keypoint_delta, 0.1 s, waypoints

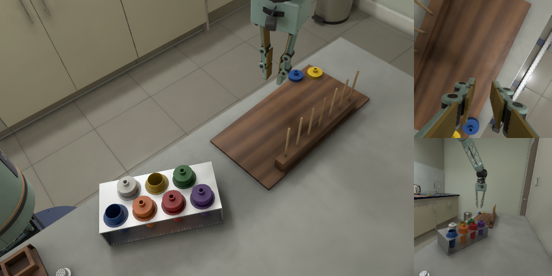R 125 691 754, -1 100 -2, -85 0 53, 29. Base. Camera 1633, -7 79 61, 100 9 0

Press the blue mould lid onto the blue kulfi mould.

R517507522505499503504500501 B500500500
